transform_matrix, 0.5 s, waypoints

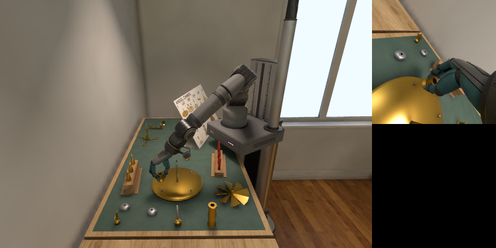R 570 146 881, 0 0 -100, 94 -33 0, 14, tips 13 26 104, 20 51 105, 5 54 105. Base. Camera 831 808 1414, -46 -79 -40, -86 50 -1
matrix: 0.333 0.943 -0.001 0.570 0.943 -0.333 -0.003 0.146 -0.003 0.000 -1.000 0.881; gripper: 0.014; thumb: 0.013 0.026 0.104; index: 0.020 0.051 0.105; middle: 0.005 0.054 0.105
base: 0.000 0.000 0.000

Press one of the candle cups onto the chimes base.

matrix: 0.267 0.964 0.002 0.576 0.964 -0.267 0.001 0.161 0.001 0.002 -1.000 0.855; gripper: 0.000; thumb: 0.014 0.042 0.099; index: 0.018 0.043 0.102; middle: 0.005 0.045 0.102
